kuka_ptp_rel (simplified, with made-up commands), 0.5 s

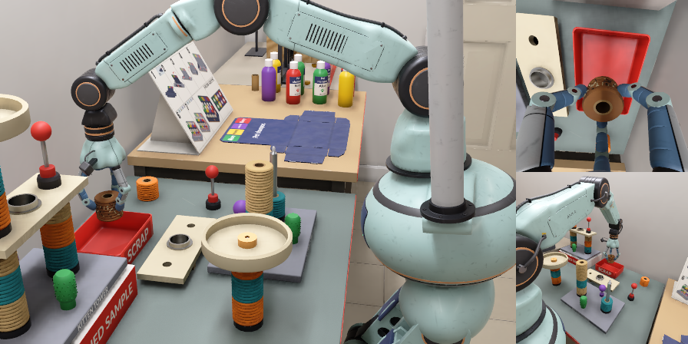R joints -15 55 62 -2 56 33, 605 171 128, -1 0 -100, 96 -29 -1, 50, tips 0 -33 146, 29 16 146, -28 16 146. Torso joints 281. Base. Camera -96 1153 706, 31 -86 -40, -94 -34 0

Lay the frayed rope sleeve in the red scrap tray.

PTP_REL {A1 -0.28, A2 2.04, A3 -2.40, A4 -0.29, A5 0.28, A6 0.80}
GRIP(35.5)
